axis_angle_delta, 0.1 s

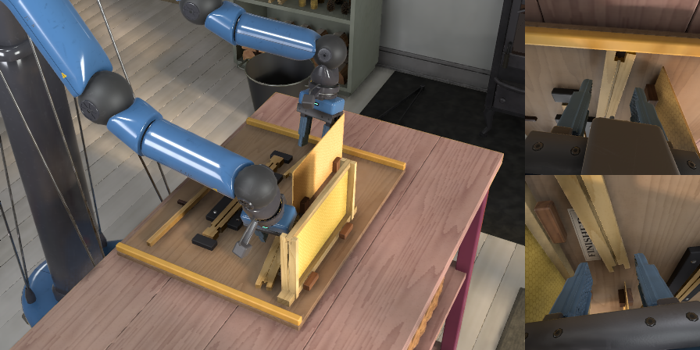R 580 -180 52, 1 43 -90, -100 2 0, 53. L 543 144 50, -7 -25 -97, 97 -26 0, 49. Base. Camera 972 -1152 1028, -31 72 -62, 93 37 -3

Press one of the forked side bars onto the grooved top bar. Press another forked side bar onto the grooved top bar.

right position: -0.1 0.0 -0.9; rotation: -0.97 0.25 0.00 0.5
left position: 0.0 0.0 -0.9; rotation: -0.13 -0.99 0.06 0.1
